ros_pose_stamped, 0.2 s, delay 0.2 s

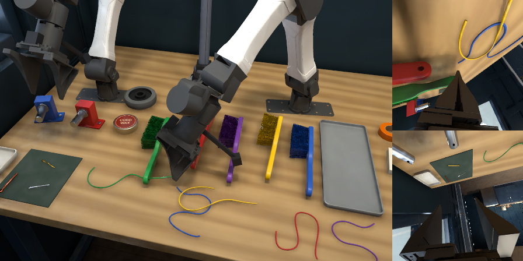R 301 -343 1022, 70 -14 -70, 20 98 1, 75. L 404 -24 879, 32 -55 -77, 91 -4 41, 0. Camera 930 80 1474, -76 -9 -65, -11 99 0
right_pose: {position: {x: 0.3006, y: -0.3427, z: 1.0222}, orientation: {x: 0.093, y: 0.916, z: -0.034, w: 0.388}}
right_gripper: {position: 0.0750}
left_pose: {position: {x: 0.4042, y: -0.0241, z: 0.8789}, orientation: {x: 0.717, y: 0.610, z: -0.059, w: 0.333}}
left_gripper: {position: 0.0000}

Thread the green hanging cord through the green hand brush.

right_pose: {position: {x: 0.3006, y: -0.3427, z: 1.0223}, orientation: {x: 0.093, y: 0.917, z: -0.034, w: 0.387}}
left_pose: {position: {x: 0.3945, y: 0.0139, z: 0.8726}, orientation: {x: 0.718, y: 0.615, z: -0.048, w: 0.323}}
